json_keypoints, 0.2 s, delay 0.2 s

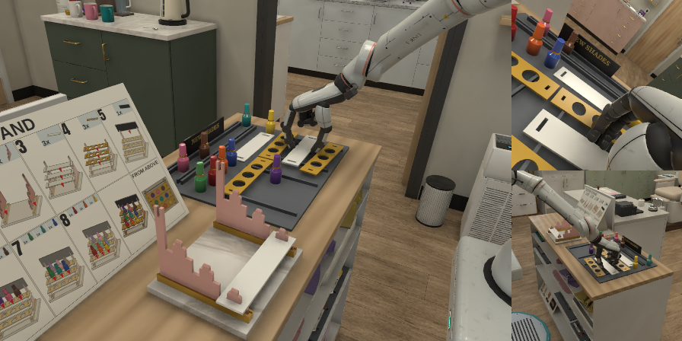R 602 -310 30, 3 0 -100, 100 0 3, 41, tips 21 35 176, 34 98 178, 9 98 177, -14 58 85, -30 57 76. Base. Camera 299 673 509, 36 -79 -49, -90 -44 4
{"arm": {"points": [598.6, -310.7, 149.9, 571.7, -310.2, 29.0, 633.0, -310.4, 30.9], "thumb": [21.4, 35.1, 176.3], "index": [33.9, 97.5, 177.9], "middle": [8.8, 97.9, 177.3], "ring": [-13.6, 57.8, 84.7], "little": [-30.0, 57.2, 76.3]}, "base": [0.0, 0.0, 0.000]}

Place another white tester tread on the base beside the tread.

{"arm": {"points": [596.6, -301.8, 186.4, 577.5, -301.4, 65.7, 624.1, -301.6, 67.3], "thumb": [23.5, 60.1, 170.2], "index": [32.5, 85.0, 175.0], "middle": [8.2, 87.4, 173.8], "ring": [-14.6, 59.0, 80.0], "little": [-30.2, 58.5, 72.8]}, "base": [-0.1, -0.1, 0.000]}
